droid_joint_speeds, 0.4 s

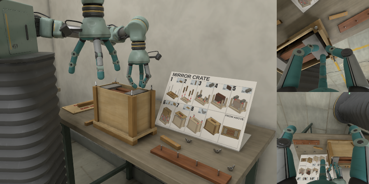R joints 102 46 -90 112 -118 117 97, 456 -222 1159, 0 0 -100, -34 94 0, 142, tips 0 -82 146, 71 41 147, -71 41 147. L joints 81 15 -77 76 -142 118 -20, 576 48 1051, 3 -3 -100, 77 -64 5, 22, tips 0 17 147, 18 -10 147, -17 -10 147. Torso joints 482. Base. Camera 603 -849 1261, -4 96 -26, 100 4 -1

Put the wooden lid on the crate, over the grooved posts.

[-0.01, 0.00, 0.00, 0.00, 0.00, -0.01, 0.00, 0.00, 0.000, 0.000, 0.000, 0.000, 0.000, 0.000, 0.000, 0.000, 0.000, -0.06, 0.69, 0.12, 1.01, 0.03, 0.25, 0.15, 0.87, 0.000, 0.000, 0.000, 0.000, 0.000, 0.000, 0.003, 0.004, 0.001, 0.002, 0.000, 0.000, 0.000]
